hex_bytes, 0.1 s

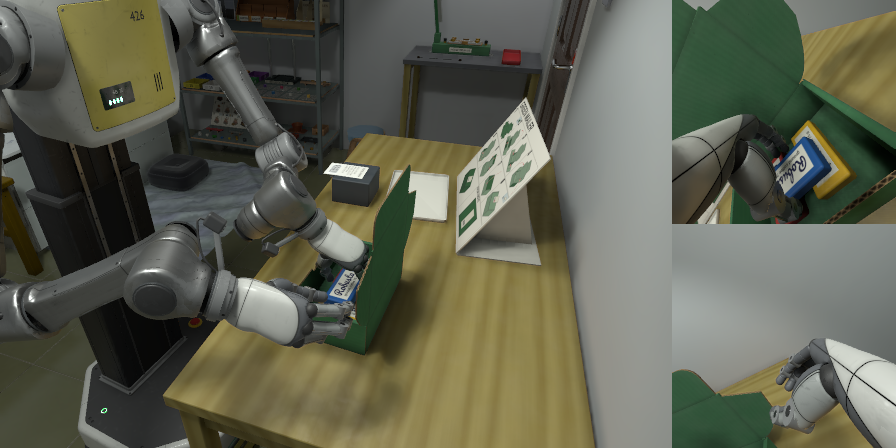R -9 447 490, 61 50 61, 71 0 -71, 30, tips 15 27 134, 25 74 136, 7 73 135, -11 44 71. L 23 591 709, 12 95 29, -92 0 39, 67, tips 12 -8 134, 26 -91 136, 7 -91 135, -11 -43 69. Base. Camera 1403, 0 54 84, 100 0 0

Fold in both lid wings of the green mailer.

800800800800800800B5980080080080080080080080080080080080073C81C75C83184C82B601800800800800800800800800800800800800800800800
